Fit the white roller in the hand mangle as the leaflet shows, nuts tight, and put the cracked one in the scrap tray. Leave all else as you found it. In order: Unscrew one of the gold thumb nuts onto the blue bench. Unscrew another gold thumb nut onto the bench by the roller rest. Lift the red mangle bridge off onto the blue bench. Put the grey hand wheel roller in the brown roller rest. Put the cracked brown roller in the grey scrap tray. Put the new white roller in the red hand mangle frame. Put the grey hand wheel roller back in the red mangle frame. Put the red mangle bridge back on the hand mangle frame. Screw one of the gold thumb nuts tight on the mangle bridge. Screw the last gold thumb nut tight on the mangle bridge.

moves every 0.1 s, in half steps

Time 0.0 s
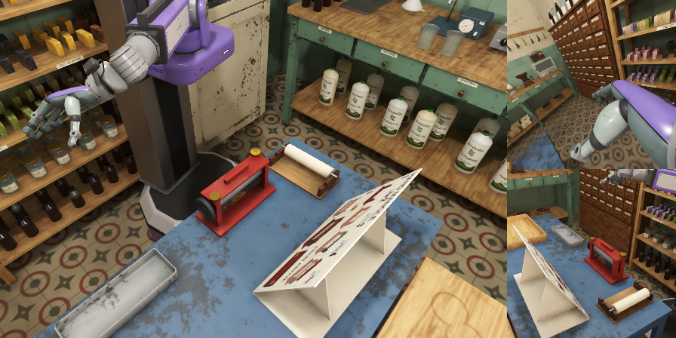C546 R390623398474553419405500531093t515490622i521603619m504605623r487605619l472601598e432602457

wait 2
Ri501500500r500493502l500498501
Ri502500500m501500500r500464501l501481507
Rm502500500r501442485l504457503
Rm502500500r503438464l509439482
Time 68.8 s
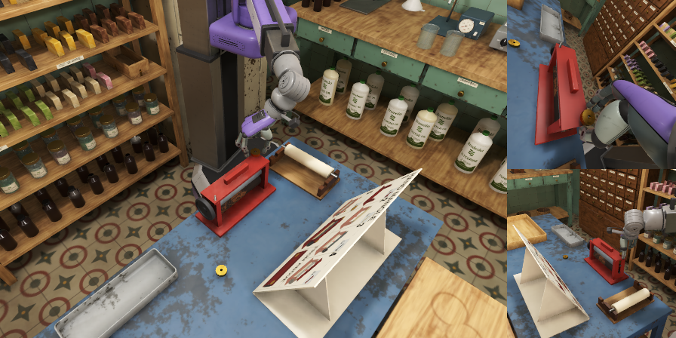C546 R503675444504600500400504498037t515521622i524574623m506574623r492532578l482532570e524621473

R502498499503616501500
R500498500503612501500
R500498500503580501500
R500498500504536498500
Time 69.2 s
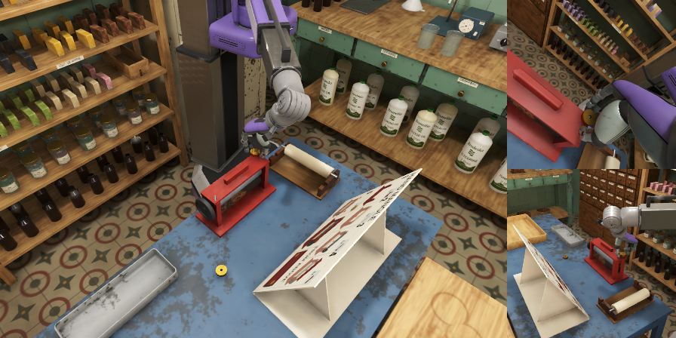C546 R503675444502600497426504567037t515521622i524574623m506574623r492532578l482532570e522622454

hold
hold
R501498502t500501500
Rt500505500i500497500m500497500
Rt500506500i500496500m500496500
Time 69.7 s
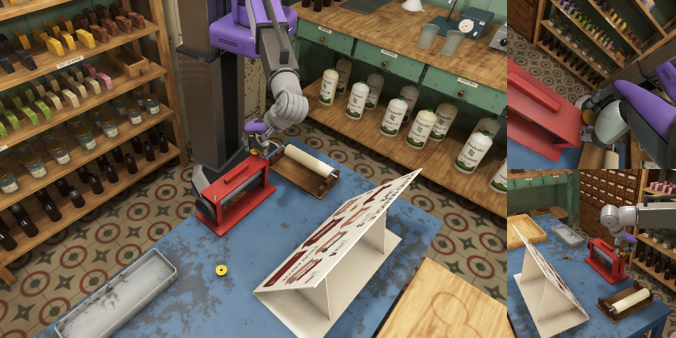C546 R503675444503600498428504570035t515523622i523573623m506573623r492532578l482532570e521622453

R499496503499498503500i500496500m500496500
Rt500505500i500496500m500496500
R501498502500498500500t500500499i500496500m500496500
R501500502500496500500t500500499i500496500m500496500
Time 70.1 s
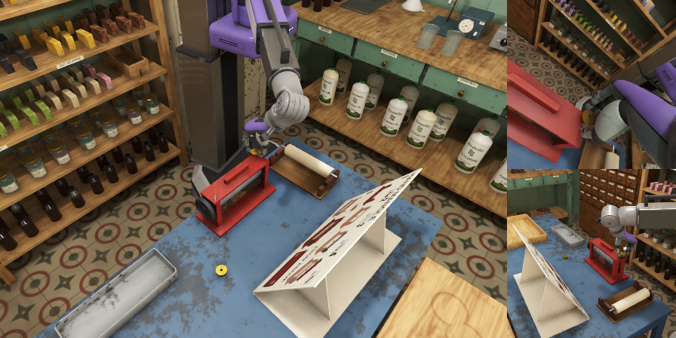C546 R503675444502600498428503569026t515526623i523568623m506568623r492532578l482532570e521622453

R499498503500490500500i500496500m500496500
R500498500500480500500i500495500m500496500
R500498500500464500500t500502500i500499500m501500500
R500500500500434500500t501512497i499495499m500496498r500499498l501500499
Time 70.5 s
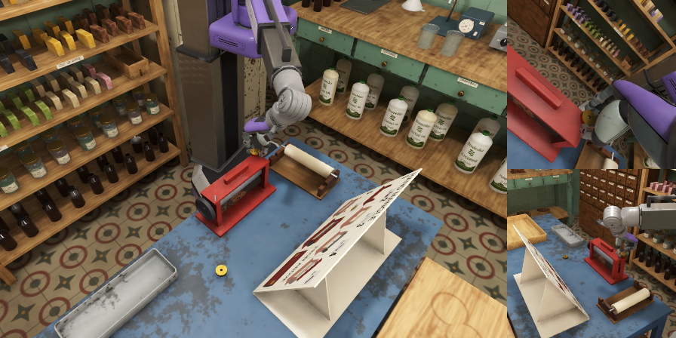C546 R503675444503600498418503557025t515525622i524566623m506565623r492532578l482532570e523622457

R500500500499406498500t502521493i498490497m500491496r500499496l501499496
R501498502499390498500t503527490i498486496m499486494l502499496
R501498502498388501500t502525490r500499496l502499496
R501498502498388501500t502525490i498486496r500499496l502500496
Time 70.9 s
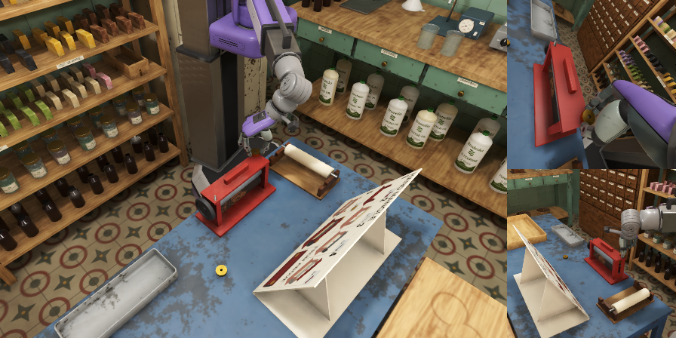C546 R503675444504600502401504485022t516528621i524565623m506565622r492531574l483531566e524621476

R501498502497390499500m500487495r500499496l501499496
R501498502497388499500r500499496l501499496
R501498502497388499500t501525490i498485496r500499496l501499496
R501498502497390499500r500499496
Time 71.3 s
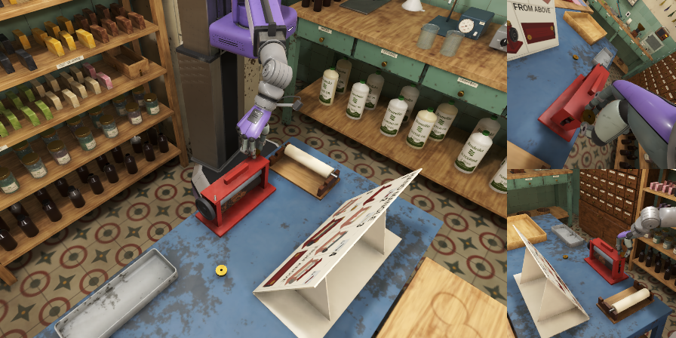C546 R503675444502600504444504418021t516529621i523565623m506565623r492530570l484530561e513621491

R499498503497392499500r500499496
R499498503499396498500m500486494r500499496l500501499
R499498503499394498500
R499500503499392498500t502524491r499500496l500501499
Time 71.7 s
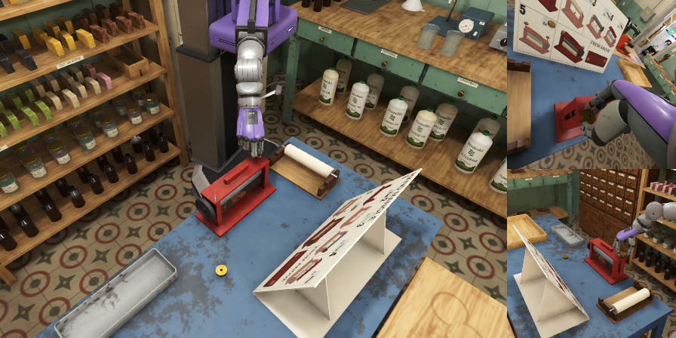C546 R503675444498600504518505402021t515529621i524565623m506566623r492528566l483530558e497621493

R501498502500390496500
R501498502501388497500
R499498503501388497500
R499498503501388497500
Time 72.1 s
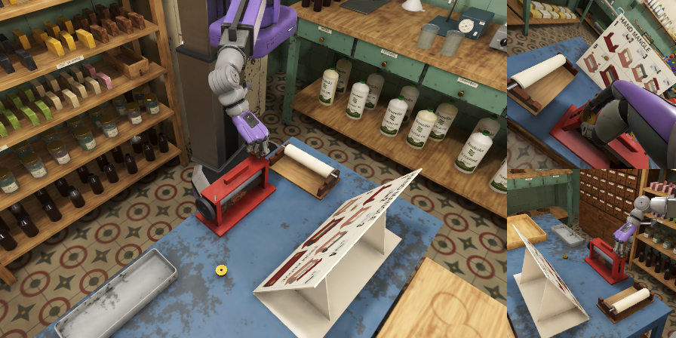C546 R503675444496600501585504447021t514529621i524565623m506566623r492529565l483531557e484621479

R499498503503390496500
R499498503504388498500
R498500501502388499500
R498500501502388499500
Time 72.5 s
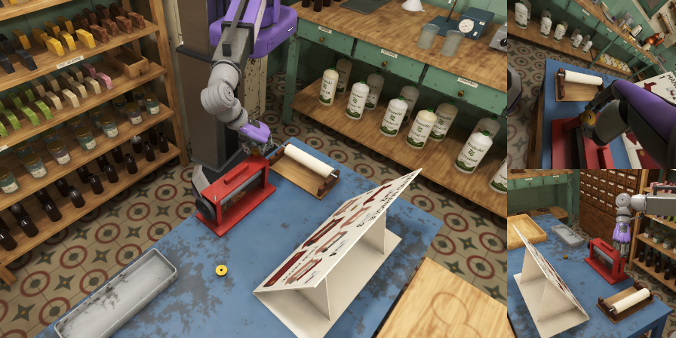C546 R503675444496600498597504525021t514529621i524565623m506566623r492529565l483531557e483621459

R500498500503392501500
R500498500503426501500
R500498500503468501500
hold
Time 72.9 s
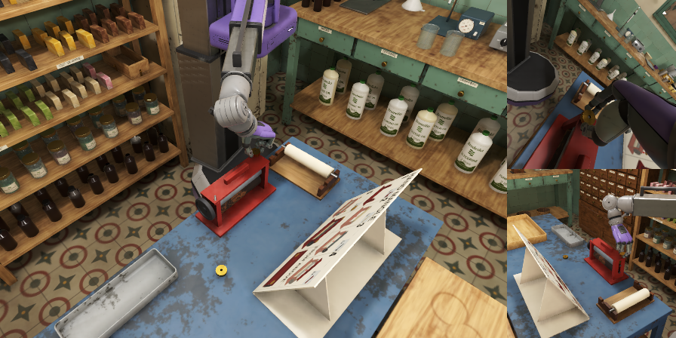C546 R503675444498600497570504571022t514528622i524565623m506565622r492529565l483531557e490621448

hold
Rt502516495i499492498m499491497
Rt500503500i500499500m500499500r500500499
Rt500499500i500501500m500501500r500501500l500501500
R501500502500502500500r499500500l499500500
